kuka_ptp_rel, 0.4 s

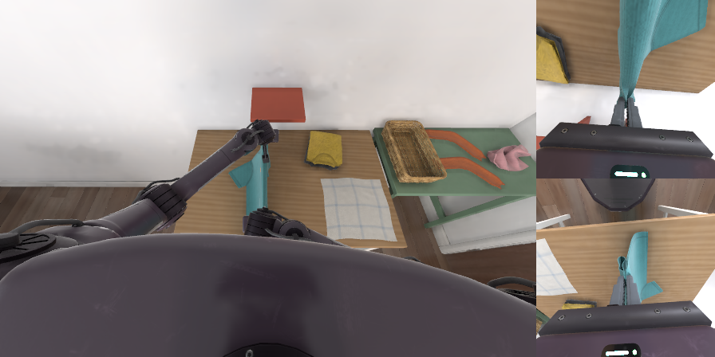R joints 11 21 -72 115 -8 -92 75, 287 40 209, 30 3 -95, -10 99 -1, 4. L joints 32 13 -46 71 -10 -62 60, 651 78 211, 57 6 -82, -10 99 0, 4. Torso joints 941. Base. Camera 120 7 853, 46 5 -88, 10 -99 0

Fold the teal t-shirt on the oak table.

R: PTP_REL {A1 2.04, A2 2.58, A3 -1.87, A4 1.95, A5 -1.07, A6 2.27, A7 -0.15}
R: GRIP(1.6)
L: PTP_REL {A1 -0.55, A2 2.73, A3 -1.87, A4 2.46, A5 4.44, A6 -1.08, A7 1.73}
L: GRIP(0.5)
